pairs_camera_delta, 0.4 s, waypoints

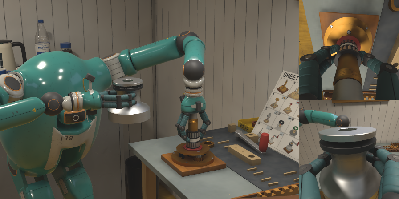R -70 -10 1471, 94 -10 33, 35 23 -91, 64, tips 0 -41 145, 12 40 146, -12 40 146. L 152 127 1629, 2 96 27, 92 -13 37, 38, tips 0 27 145, 12 -27 146, -12 -28 147. Base. Camera 659, -2 -96 -26

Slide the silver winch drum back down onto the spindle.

R: position x=+0 y=-2 z=+0 rotation rx=+0.0 ry=+0.0 rz=-0.1 grip=-15 thumb thumb_x=+0 thumb_y=+36 thumb_z=-10 index index_x=+0 index_y=-29 index_z=-7 middle middle_x=+0 middle_y=-29 middle_z=-7 | L: position x=+0 y=+1 z=+1 rotation rx=+0.1 ry=+0.0 rz=+0.0 grip=+11 thumb thumb_x=+0 thumb_y=+8 thumb_z=+0 index index_x=+0 index_y=-8 index_z=+0 middle middle_x=+0 middle_y=-8 middle_z=+0 | base forward=+0 left=+0 turn_left=+0.0
